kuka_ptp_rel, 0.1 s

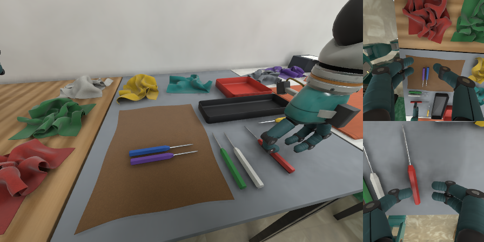R joints 54 77 -66 126 -108 75 -28, 332 -282 19, 0 0 -100, 2 -100 0, 35, tips 0 -29 129, 12 23 131, -12 23 131. L joints 100 69 -79 123 -77 84 74, 370 171 210, -1 0 -100, 100 0 -1, 39, tips 0 29 145, 12 -28 146, -12 -28 146. Torso joints 480. Base. Head -12 38. Camera 193 -18 248, 77 -17 -61, -21 -98 0

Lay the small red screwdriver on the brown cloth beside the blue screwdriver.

R: PTP_REL {A1 0.10, A2 -0.29, A3 -0.01, A4 0.03, A5 -0.08, A6 0.19, A7 0.27}
R: GRIP(28.1)
R: SET_thumb({thumb_x 0.0, thumb_y 3.0, thumb_z -0.1})
L: GRIP(39.5)
